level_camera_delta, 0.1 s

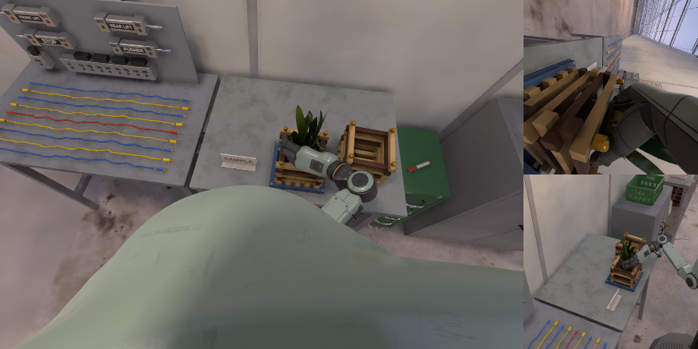R 154 720 452, 5 52 86, -99 -5 9, 113, tips 22 -2 150, 30 124 149, 5 136 144, -17 137 139. Base. Camera 878, 0 90 44, 100 0 0

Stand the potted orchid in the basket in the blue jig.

R500499500500500500502t500494498i500504499m500505496r500505496 B500500500
